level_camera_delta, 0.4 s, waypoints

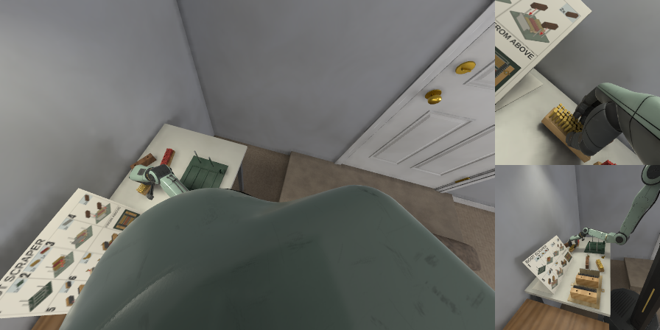R -543 825 331, -25 96 13, -93 -27 26, 29, tips 21 31 148, 27 80 150, 5 78 150, -16 76 145. Base. Camera 890, 0 89 46, 100 0 0

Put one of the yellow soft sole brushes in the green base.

R540453509501498499486t502534489i500481495m501490497r500496499 B500500500
